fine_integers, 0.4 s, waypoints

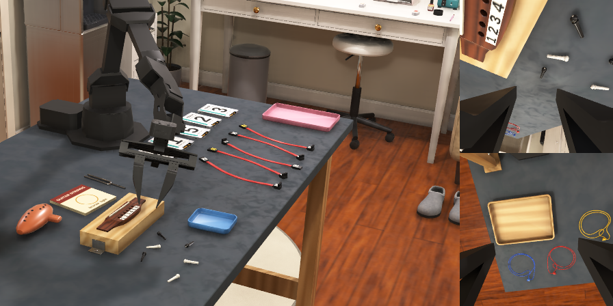R 301 -473 1120, -2 -4 -100, 11 99 -4, 66. L 414 33 887, 11 -60 -80, 91 38 -16, 32. Camera 1023 -1129 1542, -33 86 -39, 92 38 6
30084,-47278,111995,-1663,-31139,579,6600,41445,3299,88729,14003,22199,-6512,3160

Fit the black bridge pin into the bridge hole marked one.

30084,-47280,111995,-1657,-31132,554,6600,42039,1700,85803,15046,21513,-5971,3161
